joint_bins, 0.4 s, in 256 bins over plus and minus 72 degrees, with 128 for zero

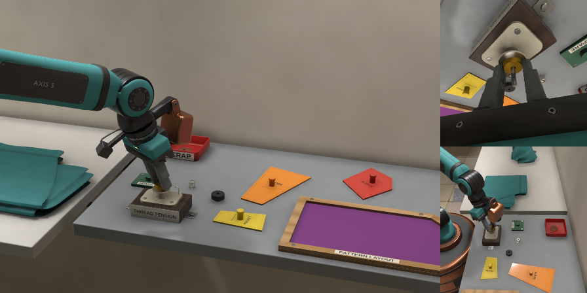R joints 35 -13 123 0 51 0, 479 -296 73, 27 -19 -94, 57 82 0, 24. Camera -817 -781 758, 88 24 -40, 27 -96 0

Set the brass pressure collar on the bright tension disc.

128 128 128 128 128 128 82
